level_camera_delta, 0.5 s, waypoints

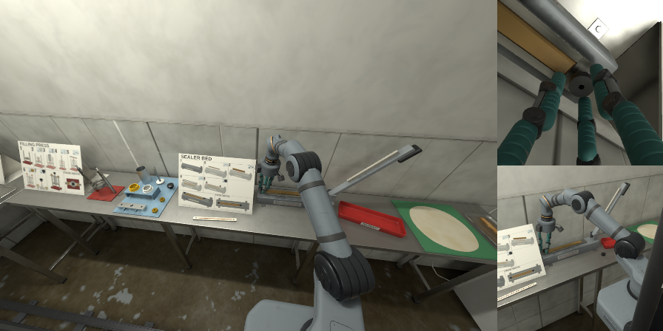R 87 682 647, -11 99 6, -22 3 -98, 35. Camera 775, 0 63 78, 100 0 0

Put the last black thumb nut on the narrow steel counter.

R500500500486628510500
